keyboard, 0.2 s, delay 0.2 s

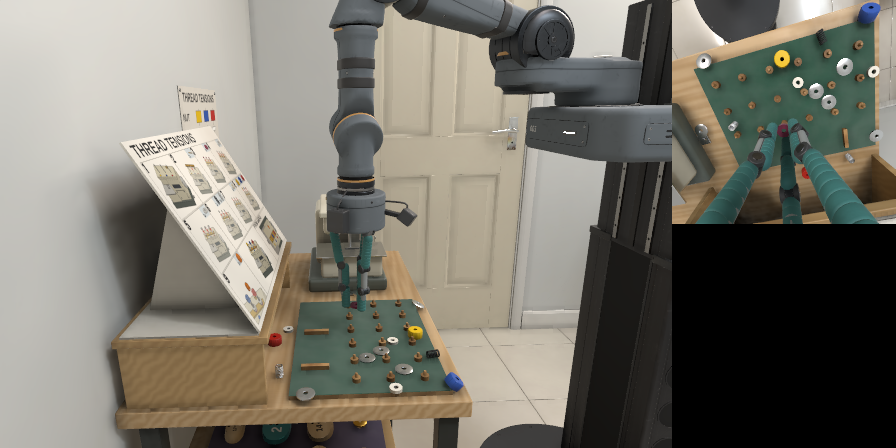R 29 341 721, -1 100 0, 49 0 -87, 20. Base. Camera 413, -1 26 96, 100 2 0

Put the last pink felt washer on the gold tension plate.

> r31 w32 x9
